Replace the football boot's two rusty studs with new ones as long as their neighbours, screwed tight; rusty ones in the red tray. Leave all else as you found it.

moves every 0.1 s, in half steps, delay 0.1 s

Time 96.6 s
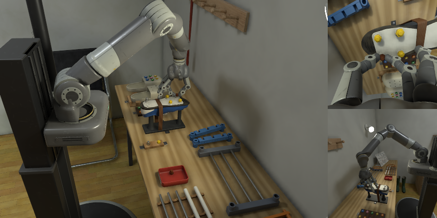C533 R526687577499600500400499497010t500482675i530594676m500515677r470595676e500567496

R499498497501506498500t500499500m500501500
Rt500498500m500502500
R500498500500508500500t500497500m500503500
R500498500500542500500t500497500m500504500e499498504
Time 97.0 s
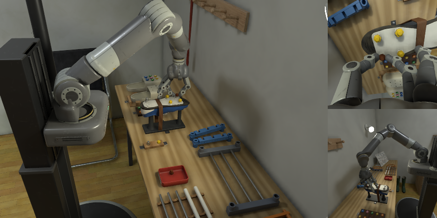C533 R526687577500600500400500500015t500480676i530594676m500518678r470595676e499567496

R500498500500580500500t500494500i500514493m500506500r500514493
R500498500500596500500t500495500i500517491r500517491
R500498500500598500500i500521488r500517490
R501500498500600500500i500518488r500515489
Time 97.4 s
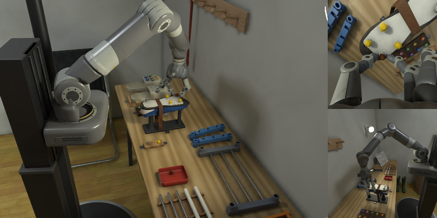C533 R526686577500600500418500557025t500475676i530607670m500523678r470608669e497565498

R501500498500600500500i500513490r500513490
R500500500500602500500i500508493r500510492
R500500500500602500500r500506495
R500498500500602500500
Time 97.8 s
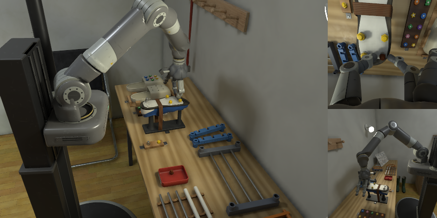C533 R526687577500600500482500598027t500474676i530623659m500524678r470622659e493562502

R498498499500602500500e482490515
R498500499500602500500i500501499r500501499
R500500500500602500500
R500500500500602500500
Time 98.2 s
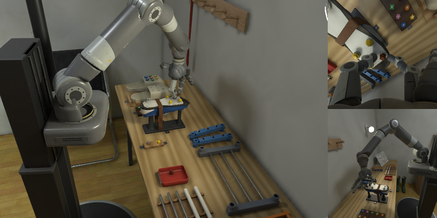C533 R526687577500600500558500581027t500474676i530624657m500524678r470624657e489559506

R500500500500602500500
R500498500500602500500
R500498500500602500500
R498500499501602498500
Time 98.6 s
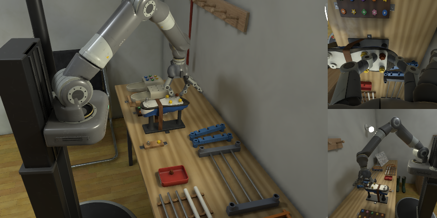C533 R526686577500600500599500515027t500474676i530625657m500524678r470625657e483557511

R498500499501602498500
R500500500500602500500
R500500500500602500500e483498518
R500500500500602500500
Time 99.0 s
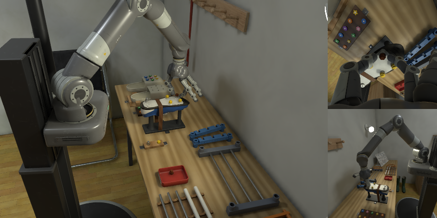C533 R526687577500600500580500439027t500474676i530625657m500524678r470625657e478556517

R501500498500602500500
R500500500500602500500
R500500500500600500500
R500500500498602499500
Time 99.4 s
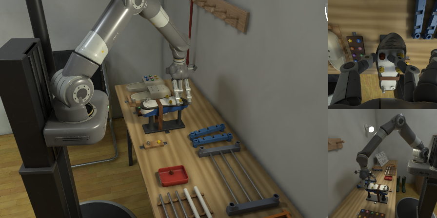C533 R526687577500600500512500401027t500474676i530625657m500524678r470625657e473555521

R500500500498600499500
R500500500500568500500
R501498498500528500500
R501498498500506500500
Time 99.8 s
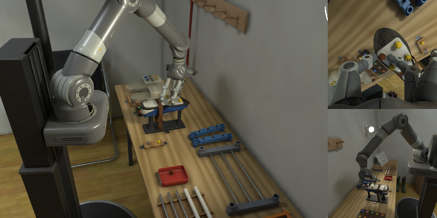C533 R526687577500600500453500412027t500474676i530625657m500524678r470625657e468556526

hold
hold
R501500498500500500500
Rt500503500m500498500
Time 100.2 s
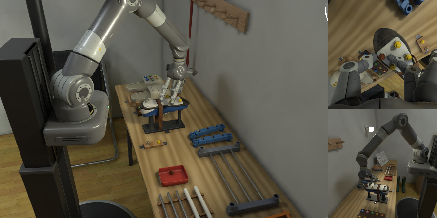C533 R526686577500600500452500412027t500474676i530625657m500524678r470625657e468556527

R498502499500498500500t500505500m500496500
R498504499500496500500
R500502500t500505500m500496500
Rt500505500m500496500
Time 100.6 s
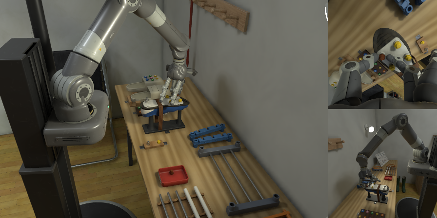C533 R526687577500600500453500411020t500478676i530625657m500521678r470625657e468556527

Rt500505500m500496500
Rt500501500m500496500
Rm500496500
R499500497500496500500t500505498i500499501m500494498r500499501
R501500498500462500500t500511496i500494505m500488495r500493506
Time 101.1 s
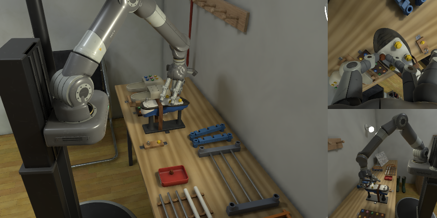C533 R526687577500600500454500411015t500480676i530625657m500517678r470625657e468556527

R500500500500420500500t500516494i500493506m500482492
R500500500500398500500t500515494i500492506m500482492r500492506
R500500500500394500500t500515494i500492506m500481492r500492506
R499500497500394500500i500492506r500492506e529500470
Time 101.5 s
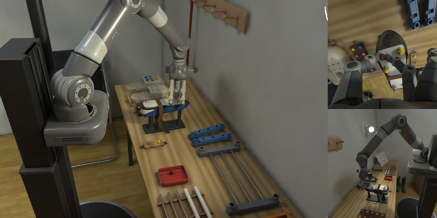C533 R526687577500600500504500400011t500481676i530618662m500516677r470618662e471556523

R499500497500394500500i500492505r500492505
R501500498502394501500i500492505r500492505
R499500497502394501500i500492505r500492505
R499500497500394500500i500492505r500492505
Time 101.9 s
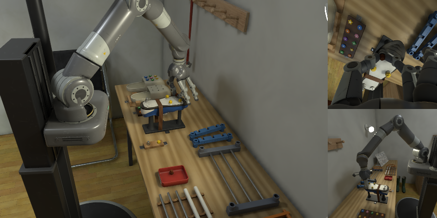C533 R526687577500600500576500435011t500482676i530609668m500516677r470608669e477556517

R498500499500394500500i500492505r500492505
R498500499499394502500t500514495i500491504r500492504
R499500497499394502500
R501500498500394500500i500495502
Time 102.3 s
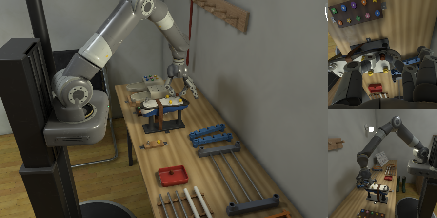C533 R526687577500600500599500512011t500482676i530600674m500516678r470600674e483557512

R501500498500394500500r500497501e528510474
R501500498500394500500
R501500498499396502500
R498500499500398500500
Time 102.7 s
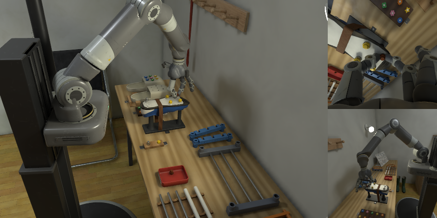C533 R526687577500600500558500581011t500482676i530595676m500516678r470595676e488559507

R500500500500398500500
R500500500500398500500
R498500499500400500500
R498500499500400500500
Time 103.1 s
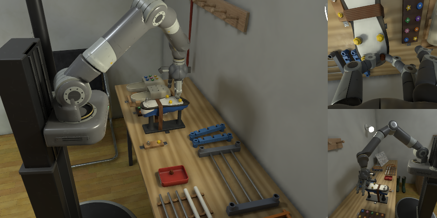C533 R526687577500600500483500598011t500482676i530595676m500516678r470595676e493562502

R500498500498398499500e522518480
R500498500498400499500
R499496497500402500500e522518480
R498496499500418500500
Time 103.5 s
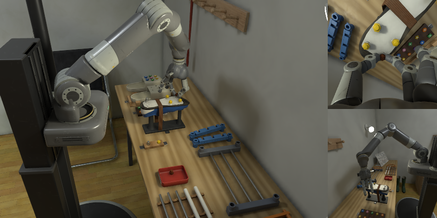C533 R526687577500600500418500558011t500482676i530595676m500516678r470595676e497565498

R500496500500458500500
R500494500500490500500
R500490500
R500486500
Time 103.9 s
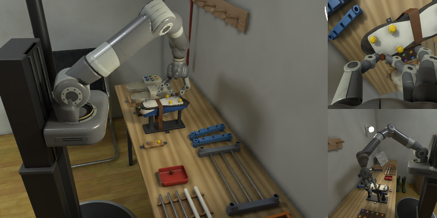C533 R526686577500600500403500523011t500482676i530595676m500516678r470595676e499566496

R500480500
R500480500
R500482500
R500486500
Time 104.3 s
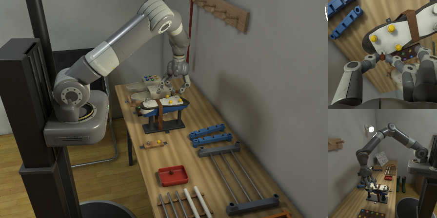C533 R526682577500600500403500523011t500482676i530595676m500516678r470595676e498564495

R500490500
R501494498
hold
R500500500
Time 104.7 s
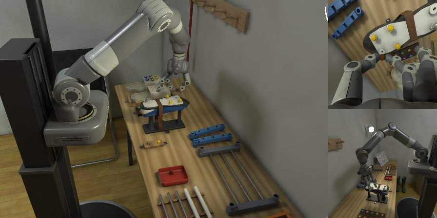C533 R526679577500600500403500523011t500482676i530595676m500516678r470595676e497563495

hold
hold
R500494494500504500500
R499488485500508500500
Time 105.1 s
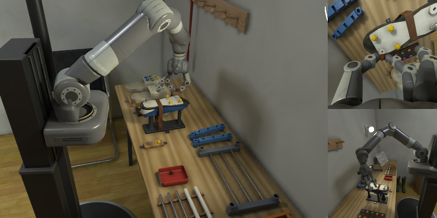C533 R526679577500600500403500524011t500482676i530595676m500516678r470595676e497563495

R497488472500518500500
R498492457500528500500
R497494442499536502500e488474460
R494496430499542502500e485470452
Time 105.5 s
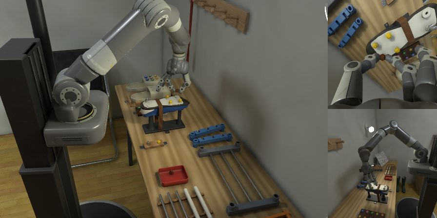C533 R525677569500600500408500540011t500482676i530595676m500516678r470595676e495559491

R493496422500550500500
R494498413500554500500
R493498409499556502500
R495500410499558502500
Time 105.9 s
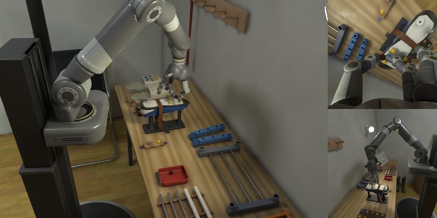C533 R524677551500600500431500572011t500482676i530595676m500516678r470595676e489551480

R495504410500558500500
R493506409498556499500
R493510409497556501500
R492516411499556502500
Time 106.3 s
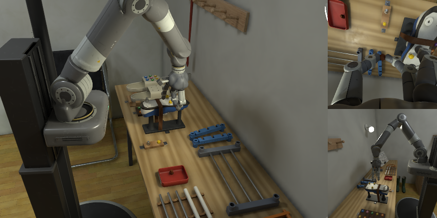C533 R522678528500600500474500597011t500482676i530595676m500516678r470595676e479542470

R494522411500556500500
R494526411500556500500
R494532413499556502500
R494538413500554500500
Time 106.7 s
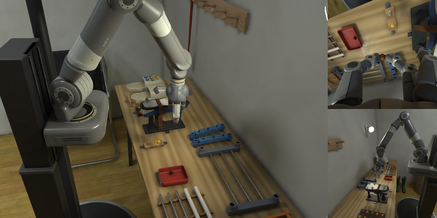C533 R521684509500600500519500598011t500482676i530595676m500516678r470595676e474539466

R494542413498554499500
R493542415498554499500
R495544416500552500500
R495544416500552500500
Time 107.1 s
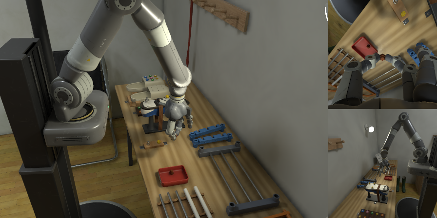C533 R520693492500600500553500585011t500482676i530595676m500516678r470595676e475540463

R493542422500550500500e520516477
R495540428498546499500e520516479
R496536437498538499500e519516487
R495532447500532500500
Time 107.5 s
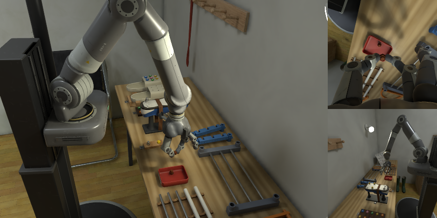C533 R519702475500600500580500559011t500482676i530595676m500516678r470595676e479543458

R496526461500526500500
R497524472498518499500
R499518483498510499500
R499514491
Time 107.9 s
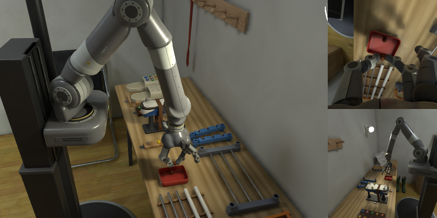C533 R518708467500600500590500544011t500482676i530595676m500516678r470595676e483547456

R499508496500502500500
R501504498
R500502500
hold
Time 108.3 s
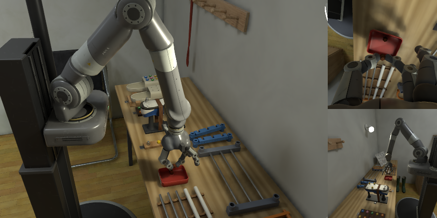C533 R518710466500600500590500543011t500482676i530595676m500516678r470595676e485548456

hold
R500508500
R502518501
R502530501
R503538499
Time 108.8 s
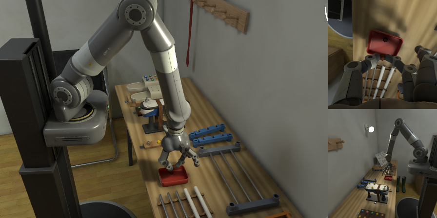C533 R518712466500600500590500543011t500482676i530595676m500516678r470595676e487550456

R501546498
R500548500
R499542502
R500532500t500513495m500479491
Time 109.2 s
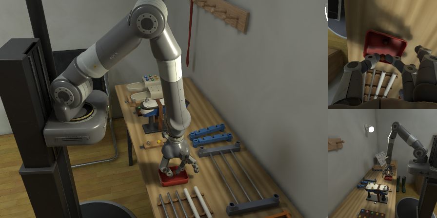C533 R518722466500600500590500543011t500482676i530595676m500516678r470595676e495557459

R498520499
R498514499
R500508500
R500504500t500510496m500484493
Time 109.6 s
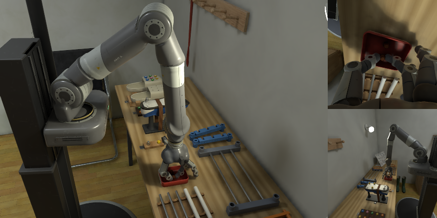C533 R518727466500600500590500543011t500482676i530595676m500516678r470595676e499561461

R500502500500498500500t500503499m500495498
R500500500500496500500t500499500m500501500
Rt500498500m500502500
Rt500497500m500503500
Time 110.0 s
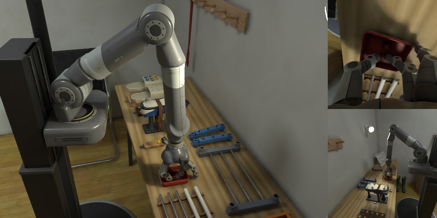C533 R518728466500600500590500545014t500481676i530595676m500518678r470595676e499562461

Rt500496500m500503500
Rt500494500i500514493m500504500r500514493
Rt500496500i500517491r500520489
Ri500521488r500522487
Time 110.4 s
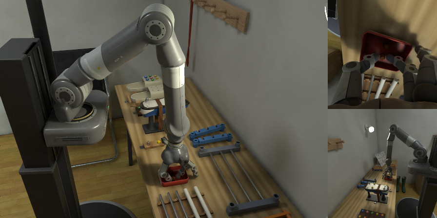C533 R518728466500600500590500545021t500478676i530597675m500521678r470597675e499562461

Ri500517488r500516489
Ri500513490r500512491
R500494500
R500486500r500505496
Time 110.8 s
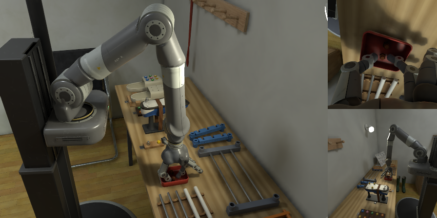C533 R518728466500600500590500545025t500475676i530619662m500523678r470621660e499561461

R501472498i500505496
R500456500i500505496
R499438502
R499426504500504500500
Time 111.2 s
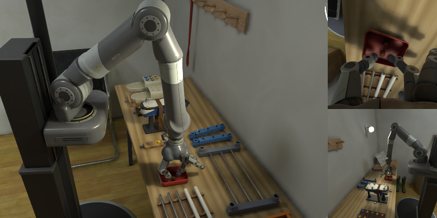C533 R518720466500600500590500545025t500475676i530624658m500523678r470624658e492554458

R494426519500516500500
R490438535499528502500
R490462543499534502500
R490486543500534500500
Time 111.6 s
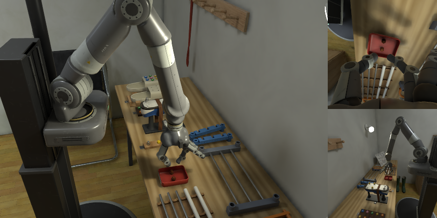C533 R517706470500600500594500534025t500475676i530623658m500523678r470623658e482545460

R490498535502528501500
R493500525502522501500
R497500516500514500500
R496500511500506500500
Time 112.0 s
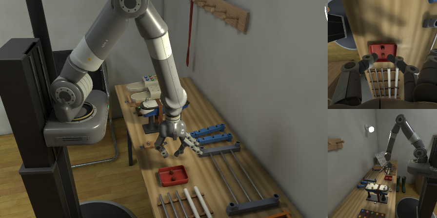C533 R515704477500600500599500512025t500475676i530623658m500523678r470623658e480543466

R498500506500502500500
hold
hold
Rt500496501m500503501
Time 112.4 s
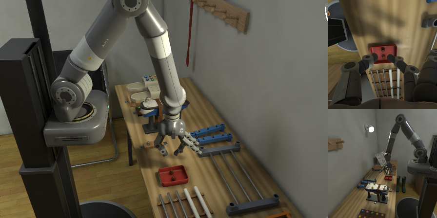C533 R515704479500600500600500509025t500475676i530623658m500523678r470623658e480543468

Rt500480506m500519505
Rt500456506m500542505
Rt500440500m500553501
Rt500447494m500551495
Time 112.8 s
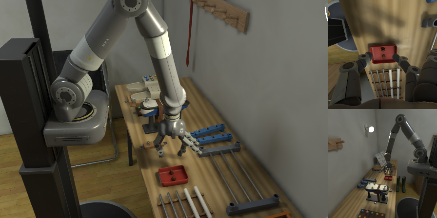C533 R515704479500600500600500509075t500451683i530623658m500549684r470623658e480543468

Rt500466493m500532494
Rt500485495
Rt500493497
Rt500497499
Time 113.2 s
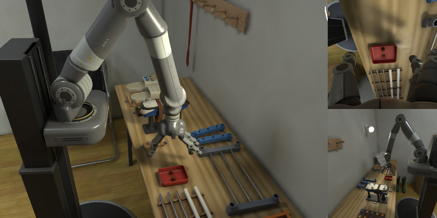C533 R515704479500600500600500509153t500410677i530623658m500590679r470623658e480543468

R499500502500504500500t500506499m500492500
R498498506500510500500t500511500m500489500
R496494511500520500500m500489500
R496490518500530500500t500509499m500490499
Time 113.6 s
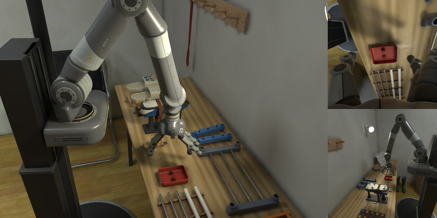C533 R515704480500600500600500503141t500416677i530623658m500581679r470623658e480543469

R493486525500540500500t500508499m500490499
R492482531500550500500t500507499m500489499
R490480535500556500500t500507500m500489500
R490480535500558500500t500507500m500488500
